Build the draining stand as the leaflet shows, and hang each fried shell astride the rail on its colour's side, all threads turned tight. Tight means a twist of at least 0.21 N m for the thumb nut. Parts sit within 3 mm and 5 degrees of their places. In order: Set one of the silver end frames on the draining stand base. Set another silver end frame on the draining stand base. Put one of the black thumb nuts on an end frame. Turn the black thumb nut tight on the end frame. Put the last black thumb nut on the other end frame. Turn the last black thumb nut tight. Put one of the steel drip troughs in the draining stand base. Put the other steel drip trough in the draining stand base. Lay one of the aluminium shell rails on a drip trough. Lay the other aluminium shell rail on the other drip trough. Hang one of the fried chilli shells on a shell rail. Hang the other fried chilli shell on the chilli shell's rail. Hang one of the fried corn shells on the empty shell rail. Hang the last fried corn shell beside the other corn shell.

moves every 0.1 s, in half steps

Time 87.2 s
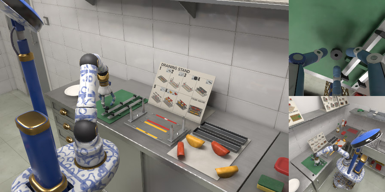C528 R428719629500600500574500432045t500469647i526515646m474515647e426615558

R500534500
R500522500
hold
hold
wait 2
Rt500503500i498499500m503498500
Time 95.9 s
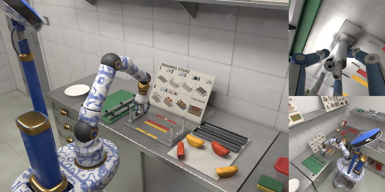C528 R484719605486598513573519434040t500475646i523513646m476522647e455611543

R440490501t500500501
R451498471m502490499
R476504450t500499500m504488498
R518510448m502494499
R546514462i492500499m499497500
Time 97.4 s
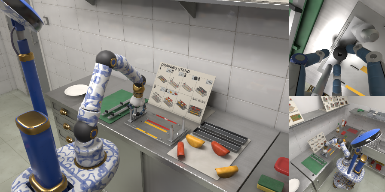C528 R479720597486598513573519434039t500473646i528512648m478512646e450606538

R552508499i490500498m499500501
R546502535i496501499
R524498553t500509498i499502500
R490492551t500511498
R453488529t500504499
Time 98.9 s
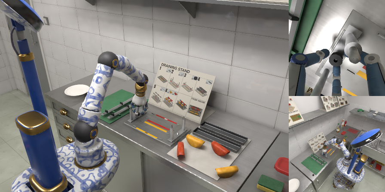C528 R481720601486598513573519434036t500474647i522513646m477513647e452608541

hold
hold
hold
R525504497
R542506498
R523500519
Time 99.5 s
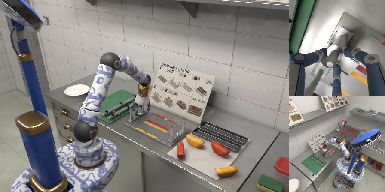C528 R486721601486598513572519434038t500471647i523513647m477513647e454610541

R486492537e500508513
R453490527
R442492499
R450498470m500487499
R475504452m503485498
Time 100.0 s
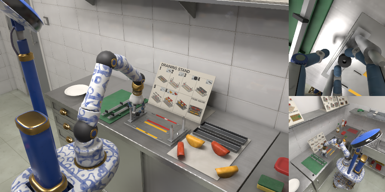C528 R476719602487598514573519434040t500474647i528512647m478515647e451607540

R518510448m502495499
R544514461i493500499
R552510499i490500498m499501500
R548502533i496501499m499502500
R524496553t500508498
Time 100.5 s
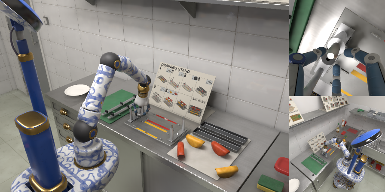C528 R484721599485598513573520434041t500466648i523512646m477512646e455609540

R490492551t500511497i500501500
R455488528t500504499
R440492501t500500501
R450498470t500498501m501487500
R476504450m503485499
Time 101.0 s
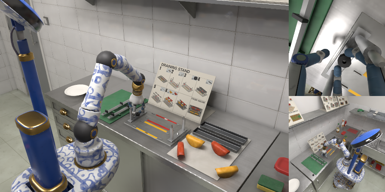C528 R476719602486598513573519434040t500474647i528512647m477515647e450607540

R518510448i499500500m502495499
R544512461m499498500
R552508499i489502499m499501500
R546502535t500502499i496500499m499502500
R523496554t500509498i499500500
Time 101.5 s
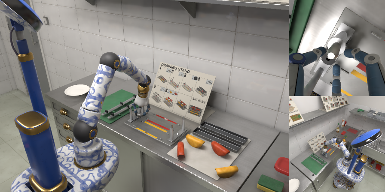C528 R484721599485598513573520434042t500465649i522513647m477512646e455609540

R489492552t500511497
R455488528t500504498
R440492501t500500499
R450498470t500498501m501487500
R477504448i501499500m503486499
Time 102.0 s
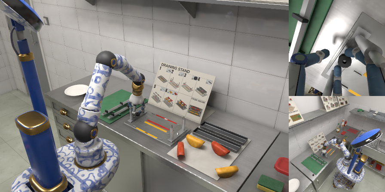C528 R476719602487598513573519434040t500474646i528512648m478515647e450607541

R518510448m502495500
R546512462i491503499m499497500
R552510499i487504498m499501500
R546502535i495501499
R524496553t500508498i499500500
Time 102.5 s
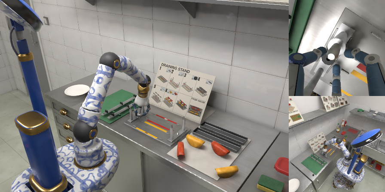C528 R484721600485598513573520434041t500466649i522514646m477512647e454609540

R490492551t500510497m500501500
R455488528t500504499i501500500
R440492501t500501500
R450498470t500499501m500487499
R476504450m502485498
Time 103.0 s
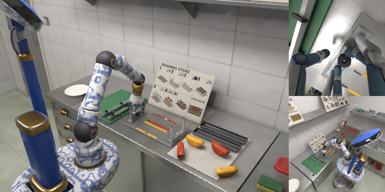C528 R476719602487598513573519434040t500474647i528513647m477515647e450607541

R517508450t500499500m502495499
R544512461i492500499
R552510499i489501498m500501500
R546504535i496500499m499502500
R526496554t500508498i499501500
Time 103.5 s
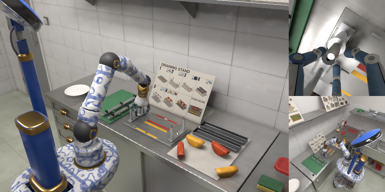C528 R484721599485598513573520434041t500466648i522513646m478512646e454609541

R490490551t500511497
R453488529t500504499
R443492503t500500501m501496500
R470498483m500487499
R506504474t500499500i501499500m503485498
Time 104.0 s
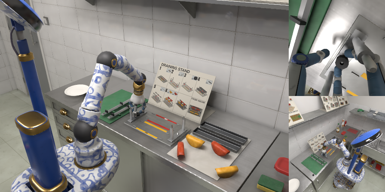C528 R478719603486598513573519434038t500474647i523514646m476515647e451608542

R522506479m503493499
Rm501499500
Rm500502500
Rm500502500
R504500498
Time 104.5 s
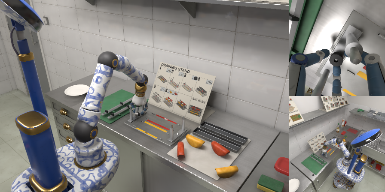C528 R481720601486598513573519434037t500474646i523513646m477513646e452608541

R524504496
R540506498
R519500521
R487492538
R455488528
